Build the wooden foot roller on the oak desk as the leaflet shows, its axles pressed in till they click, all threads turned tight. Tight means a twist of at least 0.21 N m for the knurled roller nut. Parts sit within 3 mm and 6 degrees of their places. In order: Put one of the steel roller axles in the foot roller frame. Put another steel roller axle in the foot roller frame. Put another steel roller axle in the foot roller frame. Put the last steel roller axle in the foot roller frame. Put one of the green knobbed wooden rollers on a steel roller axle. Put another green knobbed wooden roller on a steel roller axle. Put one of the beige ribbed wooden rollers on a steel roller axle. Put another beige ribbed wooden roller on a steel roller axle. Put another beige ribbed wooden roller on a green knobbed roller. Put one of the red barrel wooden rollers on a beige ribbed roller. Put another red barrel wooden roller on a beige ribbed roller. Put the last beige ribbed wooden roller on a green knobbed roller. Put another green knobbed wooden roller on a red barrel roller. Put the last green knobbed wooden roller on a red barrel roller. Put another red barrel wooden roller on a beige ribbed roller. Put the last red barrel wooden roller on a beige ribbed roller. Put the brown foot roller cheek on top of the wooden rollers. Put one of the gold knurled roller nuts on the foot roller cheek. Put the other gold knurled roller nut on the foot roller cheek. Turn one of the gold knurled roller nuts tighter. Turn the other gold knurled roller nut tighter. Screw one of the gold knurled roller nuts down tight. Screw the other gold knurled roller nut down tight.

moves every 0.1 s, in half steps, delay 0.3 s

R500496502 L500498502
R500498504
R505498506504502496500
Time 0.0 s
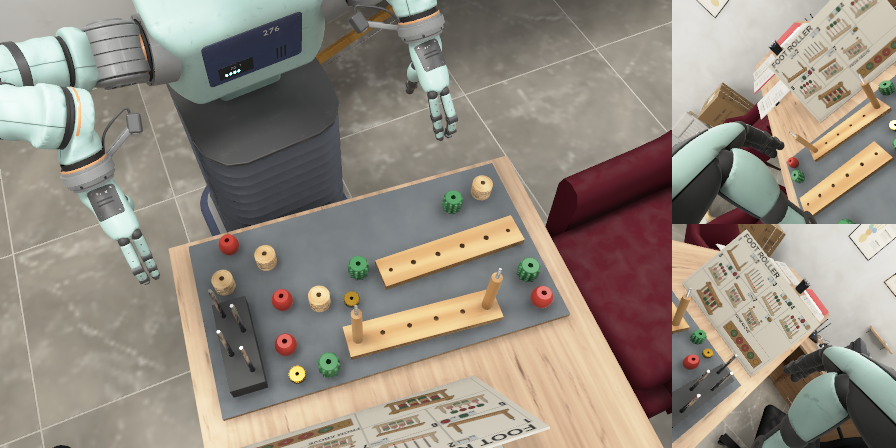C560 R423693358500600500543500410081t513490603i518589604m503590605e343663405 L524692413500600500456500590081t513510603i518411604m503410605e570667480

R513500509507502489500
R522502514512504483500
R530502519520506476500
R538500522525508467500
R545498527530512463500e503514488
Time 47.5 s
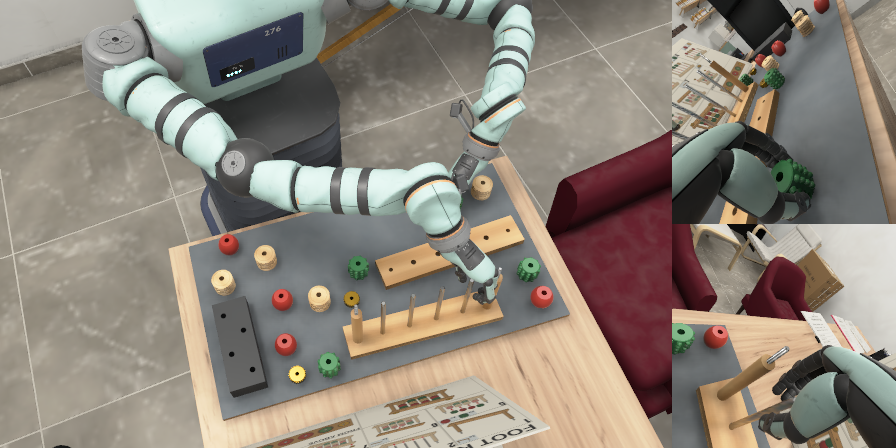C560 R542736362500600500570500428022t513521605i517556606m504557606e453703398 L541763417500600500558500581030t513481604i518439605m503438605e573726505

R476478462500510500500t500496500i500505500m500504500 L489456467500496500500
R463512437500518500500t500491500i500510500m500510500 L484448443500494500500
R450532425500522500500t500489500i500512500m500511500 L482442427500494500500
R440540426500524500500 L480440424500494500500
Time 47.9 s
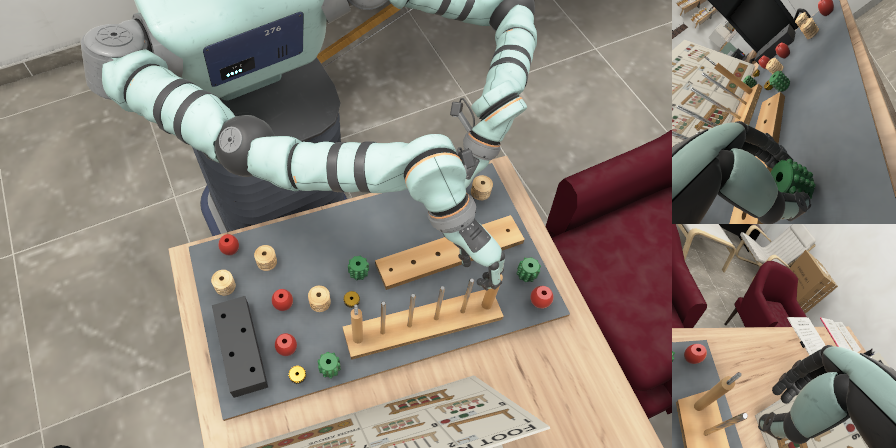C560 R540720359500600500567500426022t513521605i517556606m504557606e455692400 L541759414500600500558500581030t513481604i518439605m503438605e573725503

R431544433498526500500e459532458 L480440424500494500500
R422548446498528500500 L480440424498494500500
R415550459500530500500 L478440424498492498500
R411548471500530500500 L478442426498492498500
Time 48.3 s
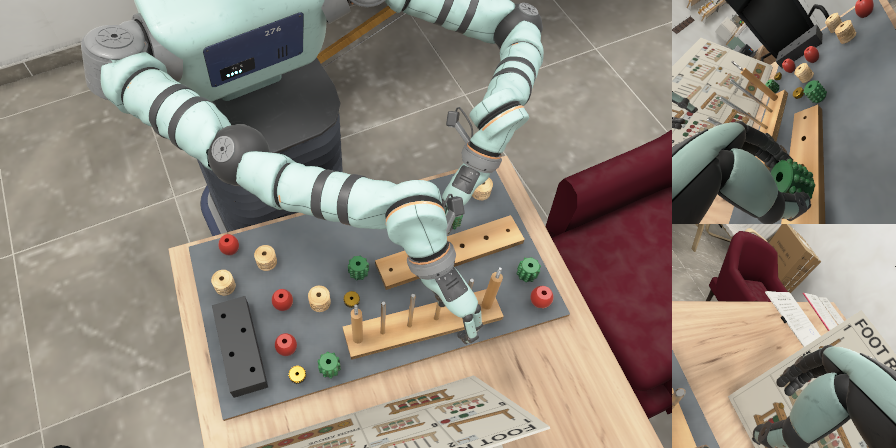C560 R530728342500600501554501416044t512511605i517568606m504568606e453693397 L538747398500600501554499584030t513481604i518439605m503438605e573721486

R406548488500528500500 L480442426498494500500
R404548502500528500500 L480442424498494500500
R403544514500526500500e417550474 L480442426498492498500
R404542524502524500500 L480442428498492498500
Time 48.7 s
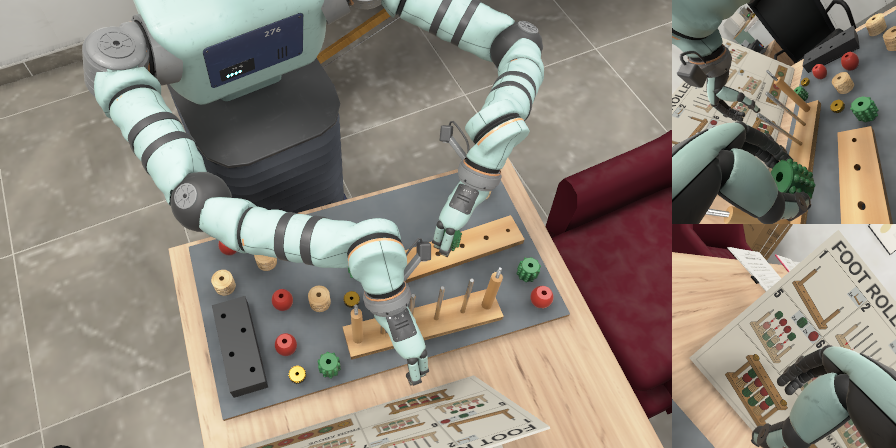C560 R512740333500600500533500406046t512510605i517569606m504568606e437705384 L534734381500600501550500587030t513481604i518439605m503438605e569715468

R413536529502522502500 L483450437498494500500
R431526529502518502500 L487464453498496500500
R458514522502510502500 L493478473
R483504512502504502500 L499490490
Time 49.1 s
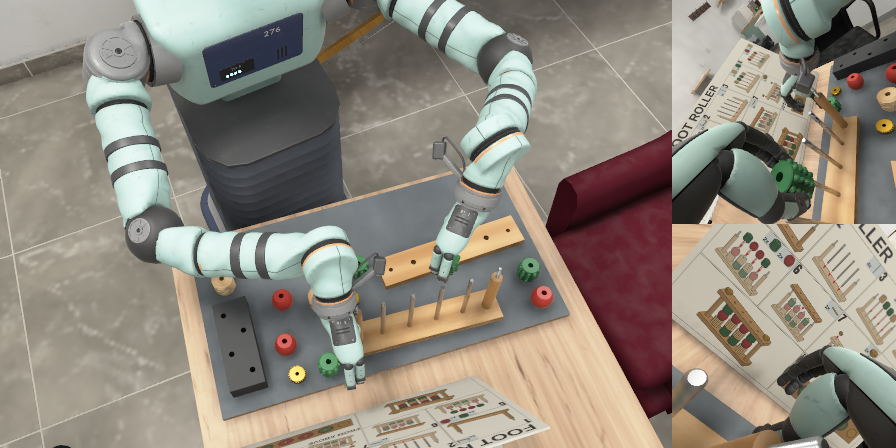C560 R491750335501600500514499401046t512510605i517569606m504568606e417717378 L530722364500600501545499589030t513481604i518439605m503438605e560706451

R498498504 L500496500
hold
L498498502500498500500
hold
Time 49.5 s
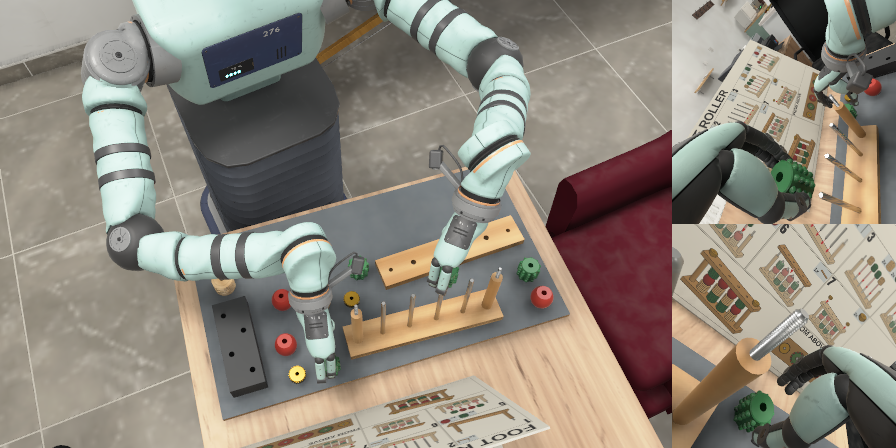C560 R483753339500600500507500400046t512510605i517569606m504568606e408722377 L529718358500600500544500590030t513481604i518439605m503438605e555701445

L498496504
hold
hold
hold
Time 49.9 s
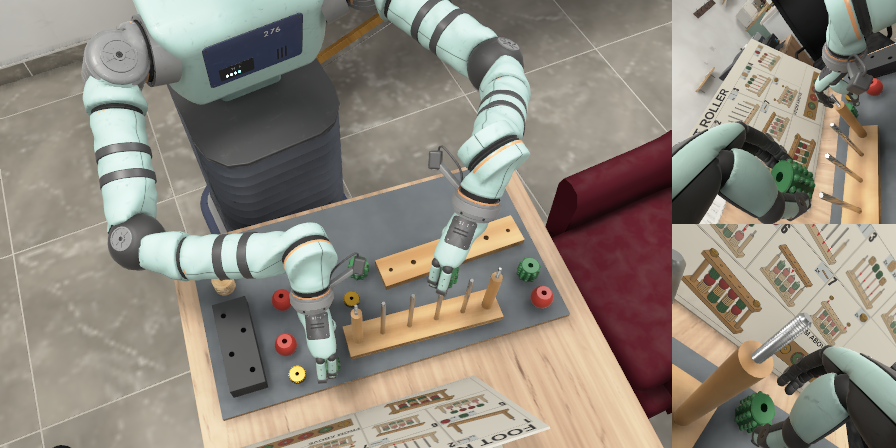C560 R483753339500600501507501400046t512510605i517569606m504568606e409722377 L529718358500600500543500590030t513481604i518439605m503438605e555701445

hold
R502496502
hold
Lt500488498
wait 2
